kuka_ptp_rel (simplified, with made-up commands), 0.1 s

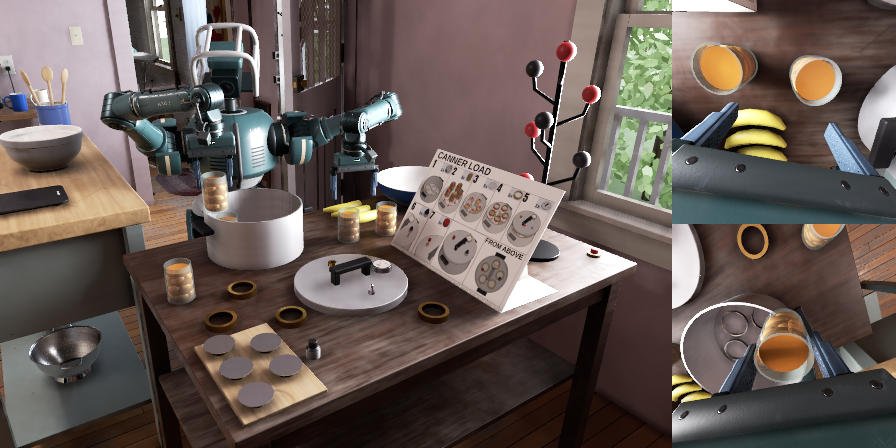R joints 125 19 -105 70 121 -100 49, 505 -106 231, -1 -1 -100, 0 -100 1, 63. L joints 136 62 -124 112 -68 90 -136, 400 300 126, 0 0 -100, 0 -100 0, 110. Torso joints 242. Base. Camera 1773 -188 638, -88 28 -39, 30 95 0

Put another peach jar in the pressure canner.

R: PTP_REL {A1 -0.27, A2 -1.71, A3 0.32, A4 -0.22, A5 0.22, A6 0.45, A7 0.59}
R: GRIP(53.3)
L: PTP_REL {A1 -0.17, A2 -0.02, A3 -0.09, A4 0.13, A5 -0.16, A6 -0.23, A7 0.10}
SET_torso({t1 1.9})
